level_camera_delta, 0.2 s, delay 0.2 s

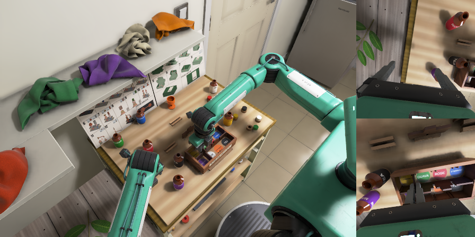R 76 874 519, 0 100 0, 73 0 68, 4. L -138 801 333, -12 98 13, 74 0 68, 110. Base. Camera 953, -2 79 62, 100 3 0

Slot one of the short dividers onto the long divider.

R500515500500500500496 L500500500 B500500500
